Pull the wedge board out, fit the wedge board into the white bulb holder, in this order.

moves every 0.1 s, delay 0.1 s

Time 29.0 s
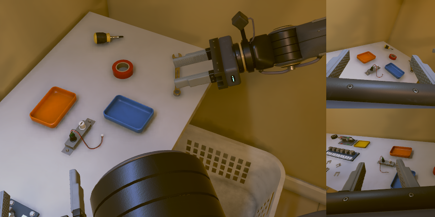C551 R506655392405530498500509600055e623590371 L452645323481507598595478520110e503573276

R455520496497509491500
R456520495498509491494
R456521494498509491500
R458523494499509490493
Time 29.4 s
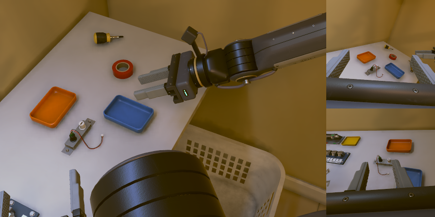C551 R486664390410543507514513598042e605594373 L452645323481507598595478520110e503573276

R459524494500510490500
R459525493501511490493
R463525492502510490500
R466527491503510490500
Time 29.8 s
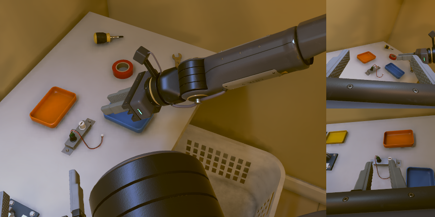C551 R468676387420556519530510595028e580596361 L452645323481507598595478520110e503573276

R474524492503509492500
R480520491503508494500
R487515493503506495500
R492509495502504497500
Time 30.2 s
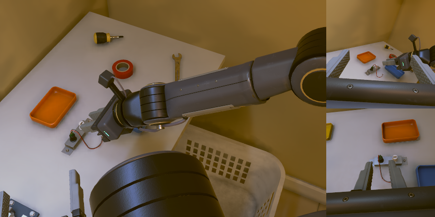C551 R457687383431565531542502591028e560605345 L452645323481507598595478520110e503573276

R496504498
R499501498501501499500
hold
hold
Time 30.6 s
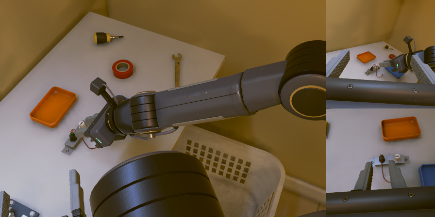C551 R456689382433566534544500590028e558607343 L452645323481507598595478520110e503573276

R501499500
hold
hold
R502499500
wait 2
R500500500500500501496
